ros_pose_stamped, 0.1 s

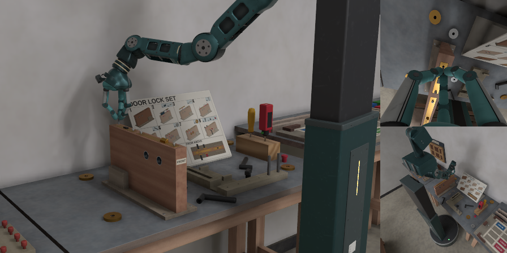R 586 221 247, 0 0 -100, -41 -91 0, 4, tips 0 -11 152, 9 5 152, -9 5 152. Base. Camera -689 1244 592, 66 -72 -23, -74 -68 0
pose: {position: {x: 0.5864, y: 0.2215, z: 0.2472}, orientation: {x: 0.978, y: -0.208, z: 0.001, w: 0.001}}
gripper: {position: 0.0039}
thumb: {thumb_x: 0.0000, thumb_y: -0.0106, thumb_z: 0.1519}
index: {index_x: 0.0086, index_y: 0.0050, index_z: 0.1522}
middle: {middle_x: -0.0089, middle_y: 0.0051, middle_z: 0.1521}
base: {forward: 0.0000, left: 0.0000, turn_left: 0.000}

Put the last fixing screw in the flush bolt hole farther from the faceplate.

pose: {position: {x: 0.5871, y: 0.2208, z: 0.2411}, orientation: {x: 0.978, y: -0.208, z: 0.001, w: 0.001}}
gripper: {position: 0.0000}
thumb: {thumb_x: 0.0000, thumb_y: -0.0024, thumb_z: 0.1479}
index: {index_x: -0.0006, index_y: -0.0022, index_z: 0.1460}
middle: {middle_x: 0.0001, middle_y: -0.0024, middle_z: 0.1461}
